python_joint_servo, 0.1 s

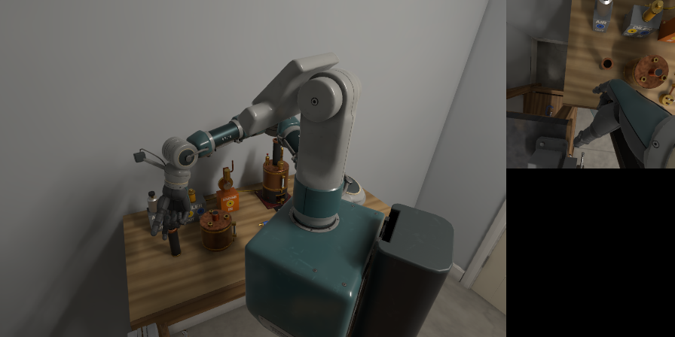R joints 109 39 -102 115 -75 68 -46, 443 31 194, -25 73 -64, 42 -51 -75, 72, tips 15 -12 123, 15 106 124, 6 44 75, -10 40 66, -21 39 60. Torso joints 688. Base. Camera -63 354 701, 48 -73 -49, -83 -56 0
arm.servo_j([1.907, 0.673, -1.787, 2.003, -1.308, 1.181, -0.798])
arm.gripper.move(0.072)
arm.move_thumb(0.015, -0.012, 0.123)
arm.move_index(0.015, 0.106, 0.124)
arm.move_middle(0.006, 0.044, 0.075)
arm.move_ring(-0.010, 0.040, 0.066)
arm.move_little(-0.021, 0.039, 0.060)
torso.move(0.688)
base.move(0.000, 0.000, 0.000)

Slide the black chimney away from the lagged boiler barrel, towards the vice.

arm.servo_j([1.889, 0.638, -1.771, 1.998, -1.499, 1.345, -0.887])
arm.move_index(0.016, 0.106, 0.124)
arm.move_little(-0.021, 0.038, 0.060)
